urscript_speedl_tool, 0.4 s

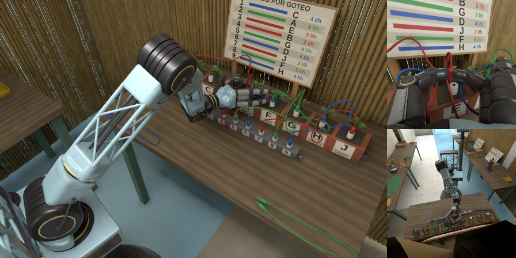R 191 792 1016, 86 0 51, 51 0 -86, 5, tips 0 -17 157, 30 106 172, 0 12 160, -30 95 176. Base. Camera 953, -5 72 69, 100 6 0

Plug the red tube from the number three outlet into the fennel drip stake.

speedl(in_tool([0.001, 0.018, 0.005, -0.16, -0.01, -0.01]), a=5)
rq_move(255)
set_thumb([0.000, 0.000, 0.000])
set_index([0.000, 0.000, 0.000])
set_middle([0.000, 0.000, 0.000])
set_ring([0.000, 0.000, 0.000])
set_base([0.000, 0.000, 0.000])
